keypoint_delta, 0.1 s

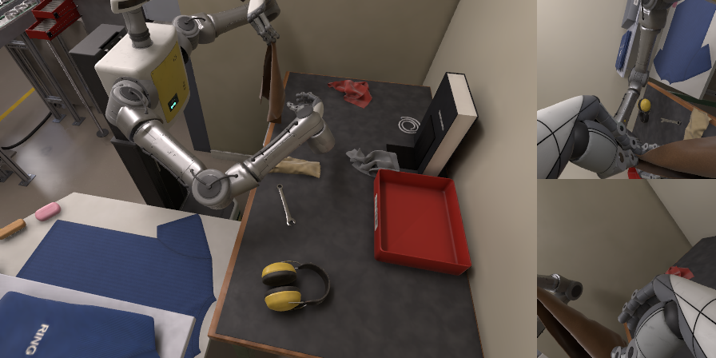R 87 677 885, -66 24 71, 73 0 68, 31, tips 15 27 134, 25 75 135, 7 74 135, -11 75 131. L 2 519 1010, 53 78 -34, 38 14 92, 0, tips 18 -46 134, 29 -53 135, 6 -53 136, -11 -52 132. Base. Camera 1820, -1 78 62, 100 1 0

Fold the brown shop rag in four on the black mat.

R491510483517499521516499508t500500500i500501500m500500500 L509501498502500505498499496t503477490i493513495m500509495r500500500 B500500500
